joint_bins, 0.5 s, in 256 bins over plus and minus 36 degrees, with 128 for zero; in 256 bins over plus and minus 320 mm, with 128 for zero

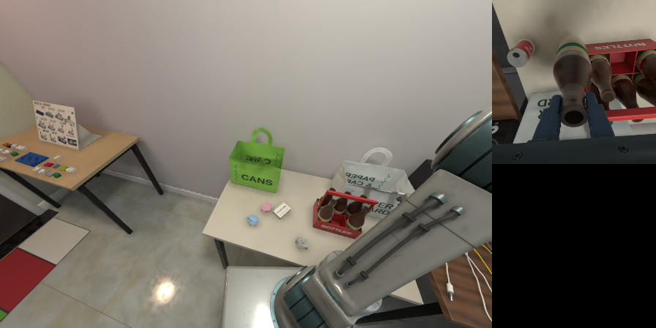R joints 57 15 -5 118 17 40 -58, 305 -383 995, 22 -6 -97, 28 96 0, 27. Torso joints 512. Base. Head 1 44. Camera 6 151 1528, 72 1 -69, 2 -100 0

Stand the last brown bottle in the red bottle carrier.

102 103 141 175 128 96 161 31 128 128 128 128 128 128
